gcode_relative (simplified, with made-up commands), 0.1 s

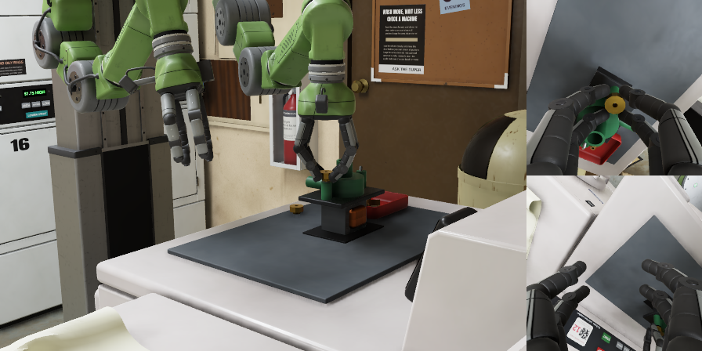R 485 -277 178, 30 -6 -95, -65 72 -25, 68, tips 18 -42 147, 18 42 147, -18 42 146, -18 -42 147. L 575 -63 124, 0 0 -100, -86 -50 0, 10, tips 18 13 147, 18 -13 147, -18 -14 147, -18 14 147. Base. Camera 1282 -985 378, -66 72 -22, 74 68 -2

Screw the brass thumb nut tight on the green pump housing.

T1 G91 G1 X0.0 Y0.0 Z0.0 A0.0 B0.0 C0.0 S68.4
T2 G91 G1 X-0.6 Y-0.3 Z0.0 A0.0 B0.1 C-0.6 S1.3
T2 M100 (thumb) 0.0 -1.2 0.0
T2 M100 (index) 0.0 1.5 0.0
T2 M100 (middle) 0.0 1.0 0.0
T2 M100 (ring) 0.0 -1.0 0.1
